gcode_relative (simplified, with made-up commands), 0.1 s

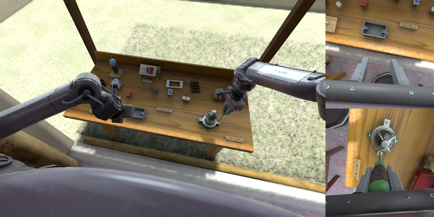R 599 -228 177, 0 0 -100, 95 30 0, 29. L 421 239 274, 42 4 -91, 10 -99 0, 44. Base. Head 11 57. Camera 124 15 843, 53 11 -84, 20 -98 0

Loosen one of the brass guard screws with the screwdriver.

T1 G91 G1 X0.0 Y0.0 Z0.0 A0.0 B0.0 C0.0 S0.2
